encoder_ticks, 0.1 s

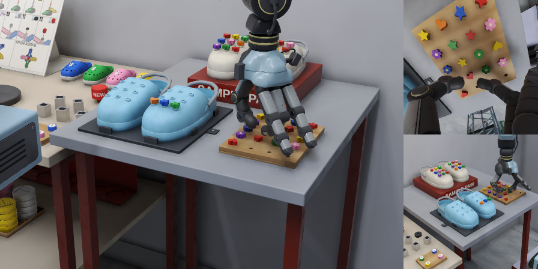R joints 4 47 -33 103 38 41 68, 649 -313 881, 0 0 -100, -57 -82 0, 24, tips 0 -25 158, 30 122 159, 0 22 160, -30 122 159. Torso joints 531. Camera -504 -618 1386, 86 32 -40, 36 -93 1
2089,2588,1671,3219,2475,2516,2816,24,0,-25,158,30,122,159,0,22,160,-30,122,159,531

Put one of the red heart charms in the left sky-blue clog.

2092,2593,1676,3220,2479,2509,2814,24,0,-25,158,30,125,157,0,22,160,-30,126,156,531
